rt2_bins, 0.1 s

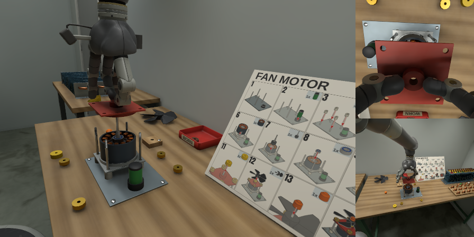R 446 -407 981, 0 3 -100, 13 99 3, 24, tips 0 -26 159, 30 95 176, 0 21 160, -30 95 176. Camera 223 -852 1111, 66 67 -33, 73 -69 5

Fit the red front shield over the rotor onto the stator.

0 128 128 123 127 127 128 240 128 128 128 128 128 128 128 128 128 128 128 128
